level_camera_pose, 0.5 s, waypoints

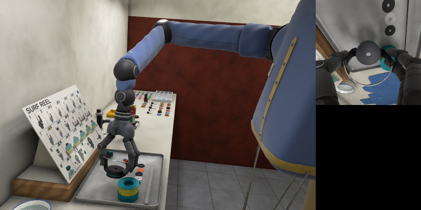R -126 487 852, -7 98 -19, 92 -1 -40, 91, tips 0 -59 176, 15 55 178, -15 53 178. Base. Camera 578, 2 27 96, 100 -7 0
R468622463493598481592499460091t500500500i500500500m500500500 B500500500

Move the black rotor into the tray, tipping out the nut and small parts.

R457626449500600500546500411076t500520499i500480498m500482498
